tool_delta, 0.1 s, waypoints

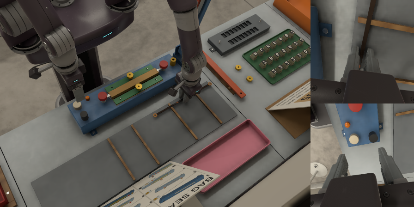R -219 778 507, 0 100 0, 56 0 -83, 60. L 158 951 598, -1 100 1, 56 2 -83, 15. Base. Camera 973, 4 86 51, 100 -5 0

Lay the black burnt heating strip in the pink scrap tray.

R501500500500500499500 L500499505499501499500 B500500500
